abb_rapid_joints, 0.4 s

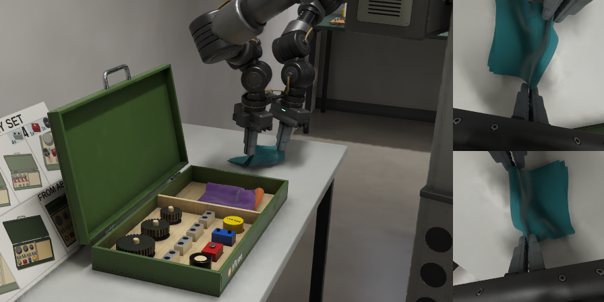R joints 68 7 -122 96 -51 -32 101, 389 -52 53, 13 10 -99, 96 -28 9, 4. L joints 57 10 -95 85 -71 -35 53, 428 56 59, 8 -4 -100, -95 29 -8, 3. Torso joints 944. Base. Camera -460 1514 632, 52 -79 -32, -83 -56 4
T_ROB_R: MoveAbsJ [68.0,6.9,-121.5,96.5,-51.1,-32.3,101.1], vmax, fine, tool0;
T_ROB_R: g_MoveTo 4.1;
T_ROB_L: MoveAbsJ [56.6,10.3,-94.9,85.0,-71.0,-35.0,52.6], vmax, fine, tool0;
T_ROB_L: g_MoveTo 3.1;
Set_torso [944.2];
Set_base [0.0,0.0,0.0];

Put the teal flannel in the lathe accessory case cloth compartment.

T_ROB_R: MoveAbsJ [68.0,7.0,-121.4,96.6,-51.1,-32.5,101.4], vmax, fine, tool0;
T_ROB_R: g_MoveTo 5.7;
T_ROB_L: MoveAbsJ [56.7,10.3,-94.8,85.1,-71.2,-34.9,52.7], vmax, fine, tool0;
T_ROB_L: g_MoveTo 4.4;
